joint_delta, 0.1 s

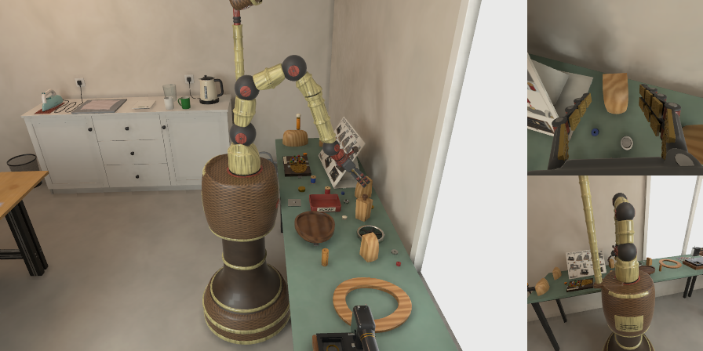R joints -9 8 49 103 136 24 22, 600 167 115, 54 37 -76, 56 -83 -1, 92. Torso joints 260. Base. Camera 563 -1614 1083, -23 85 -48, 97 24 -3

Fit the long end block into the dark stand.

R490534519453531504478478
